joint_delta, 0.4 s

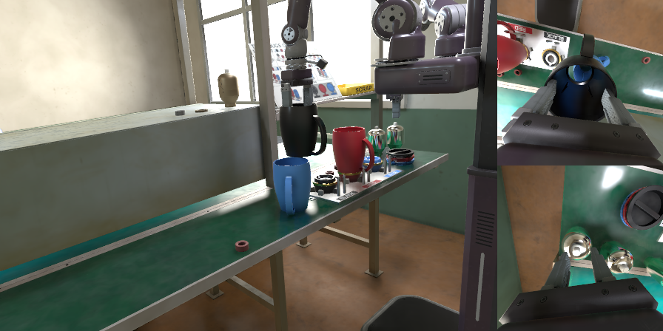R joints 42 66 18 56 0 41 -63, 437 -531 934, -1 1 -100, -35 94 1, 40. L joints 16 28 4 134 -2 14 -13, 337 271 1071, 0 1 -100, -3 100 1, 86. Torso joints 868. Base. Camera -418 1100 1197, 75 -61 -25, -64 -76 -9

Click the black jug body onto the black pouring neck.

R500501500499500501500500 L314508518497517480654502 B500500500
